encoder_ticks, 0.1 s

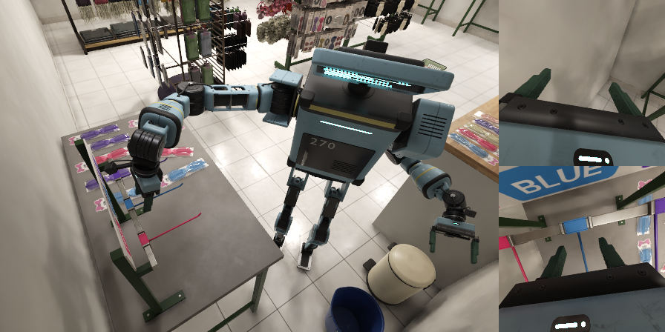R joints 117 61 -92 75 80 -91 -130, 554 -527 324, 20 -19 -96, -61 -79 3, 62. L joints -26 6 49 129 -94 43 -66, 277 481 142, 96 -2 -28, -8 -98 -19, 110. Torso joints 488. Base. Camera 895 -108 996, -65 -18 -74, -33 94 5
3374,2745,1006,2898,2954,1012,566,62,1747,2112,2610,3511,976,2533,1302,110,488,0,0,2048

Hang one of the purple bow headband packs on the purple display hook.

3401,2808,1028,2993,2956,981,588,80,1745,2111,2610,3513,978,2533,1301,110,488,0,0,2048
